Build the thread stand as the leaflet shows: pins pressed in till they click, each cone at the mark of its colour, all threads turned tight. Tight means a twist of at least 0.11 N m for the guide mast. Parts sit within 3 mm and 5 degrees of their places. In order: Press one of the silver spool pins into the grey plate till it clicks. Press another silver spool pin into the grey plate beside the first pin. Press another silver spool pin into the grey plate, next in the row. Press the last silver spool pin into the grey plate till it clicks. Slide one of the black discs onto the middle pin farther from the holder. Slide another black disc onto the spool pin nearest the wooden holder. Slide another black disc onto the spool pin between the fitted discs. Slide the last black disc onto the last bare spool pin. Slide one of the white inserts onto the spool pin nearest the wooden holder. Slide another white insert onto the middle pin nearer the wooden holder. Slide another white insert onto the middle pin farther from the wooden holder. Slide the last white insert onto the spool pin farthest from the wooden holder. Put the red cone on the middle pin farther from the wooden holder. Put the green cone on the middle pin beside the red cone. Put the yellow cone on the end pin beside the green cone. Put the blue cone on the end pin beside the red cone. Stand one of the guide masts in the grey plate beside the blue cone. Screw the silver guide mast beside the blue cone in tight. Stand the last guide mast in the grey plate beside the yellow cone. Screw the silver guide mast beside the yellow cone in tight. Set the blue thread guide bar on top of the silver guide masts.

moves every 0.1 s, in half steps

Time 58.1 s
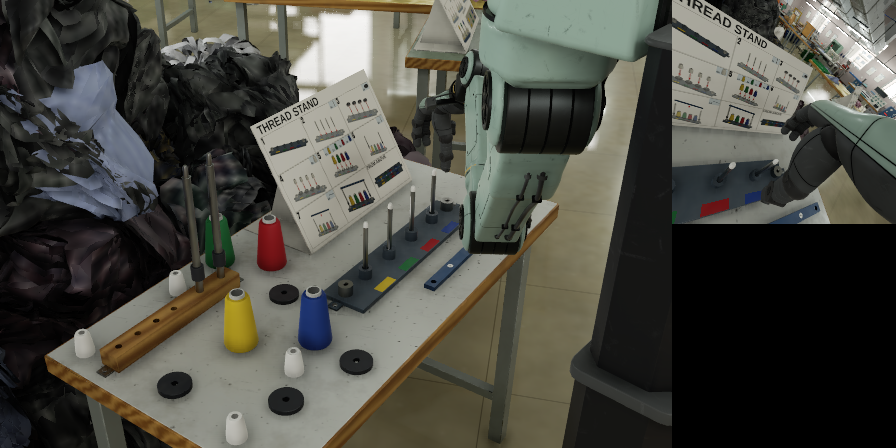C531 R555687630497600506466494594090t519501649i531610650m508609650r487548580e565669523

R451504408498490499500t500506500i500494500m500495500
R443516409496488498500t500505500i500496500m500495500
R438522415496486500500t500504500i500496500
R434526420496484500500t500501500i500499500m500499500
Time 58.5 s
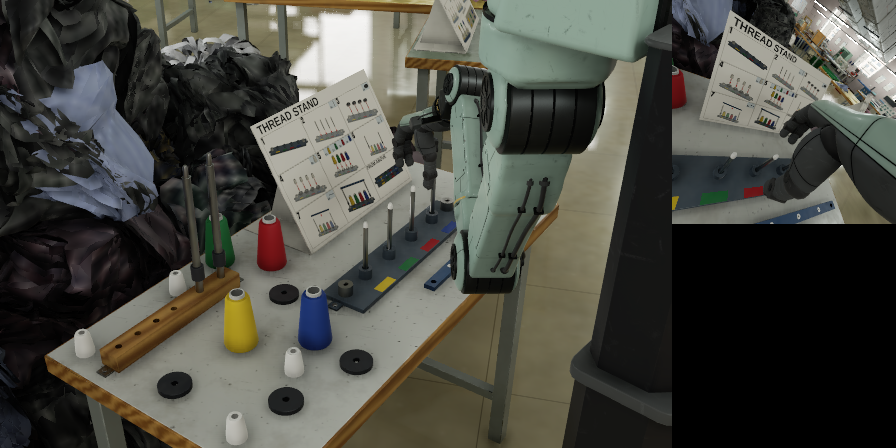C531 R543689610498600505459494591075t519508649i531603650m508602650r487548580e560678509

R432530424496484498500t500508500i500495500m500496499r500500499
R426534427496484498500t500501500i500499500m500499500r500501500
R423536433496484500500t500503500i500498500m500498500
R421536438496484500500t500499500i500501500m500502500r500500501
